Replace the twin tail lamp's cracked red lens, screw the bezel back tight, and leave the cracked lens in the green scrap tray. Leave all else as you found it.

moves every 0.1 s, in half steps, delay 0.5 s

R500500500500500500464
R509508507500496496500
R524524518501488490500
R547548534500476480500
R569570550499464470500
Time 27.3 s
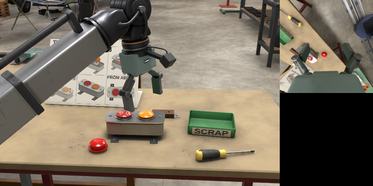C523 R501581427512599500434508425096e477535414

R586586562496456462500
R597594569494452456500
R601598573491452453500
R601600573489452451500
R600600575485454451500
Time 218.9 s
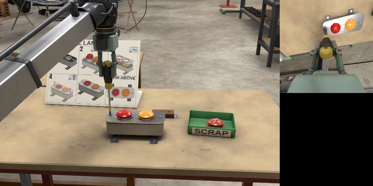C523 R471589508500600500596500472031e459540488

R494496499500368500500
R494500499500352500500
R496498496500346500500
R496498496500344500500
R497500494500344500500
R497500494500344500500
R499500494500344500500
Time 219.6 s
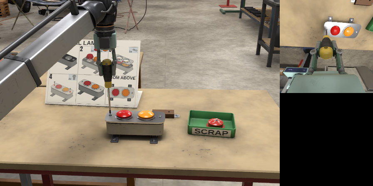C523 R471588508500600500597500522031e458539487

R501500494500344500500
R501500494500344500500
R503500494500344500500
R504498496500344500500
R506498497500346500500
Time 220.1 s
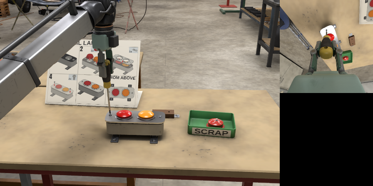C523 R470588507500600500525500597031e458539486

R506498499500346500500
R506500499500344498500
R506500499500344498500
R506500501500344498500
R506500503500344500500
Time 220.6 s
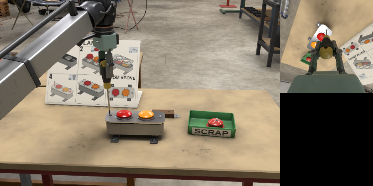C523 R470588506500600500426500567031e458539486

R504500504500344500500
R502500504500344500500
R502500504500352500500
R500508504500392500500
R500514502500448500500
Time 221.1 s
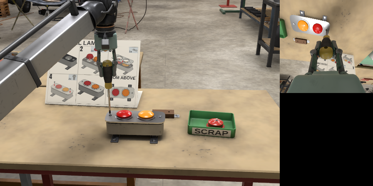C523 R471587506500600500406500466031e459539486

R500514500500526500500
R500508496500590500500
R497506494500632500500
R497506494500650500500
R496506496500656500500
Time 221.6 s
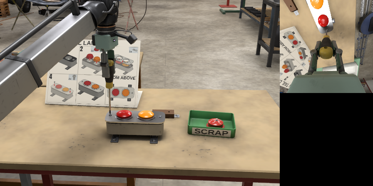C523 R472588507500600500475500403031e460540486

R496506498500658502500
R494506499500658502500
R494506501500658502500
R494506501500658502500
R494506503500658502500
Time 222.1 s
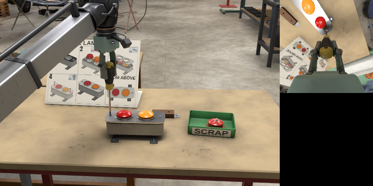C523 R472589506500600501421501439031e459541485

R494506505500658502500
R494506505500658502500
R497506506500658502500
R497506506500656502500
R499506506500656500500
